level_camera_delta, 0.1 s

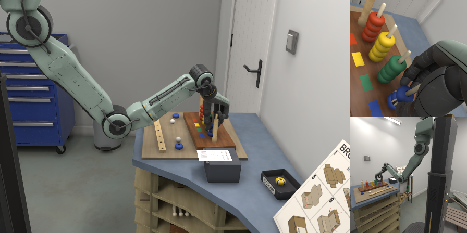R 174 562 1248, 0 100 0, 68 0 73, 27, tips 19 32 149, 31 79 150, 8 79 150, -13 48 80. Base. Camera 1474, 1 39 92, 100 -4 0

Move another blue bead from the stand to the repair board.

R500500500500500500485t500502500i499498499m500498499r500500500 B500500500
